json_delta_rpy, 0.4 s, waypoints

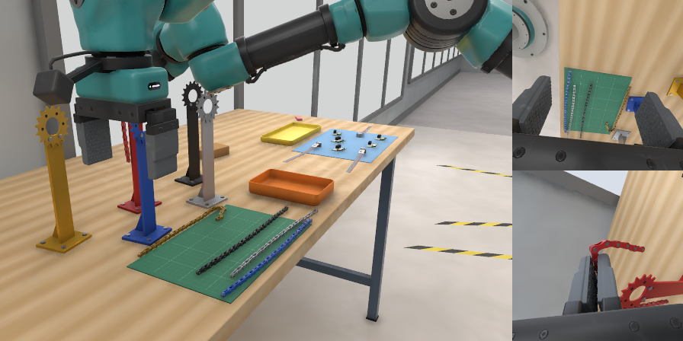R 936 -32 301, 90 -25 -36, -44 -47 -77, 5. L 662 280 227, 0 0 -100, 100 3 0, 94. Camera 276 618 377, 50 -81 -32, -85 -53 1

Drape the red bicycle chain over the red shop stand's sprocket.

{"right": {"position": {"x": 0.3, "y": -20.6, "z": -38.1}, "rotation": {"roll": 5.1, "pitch": 8.8, "yaw": -5.2}, "grip": 0.00}}
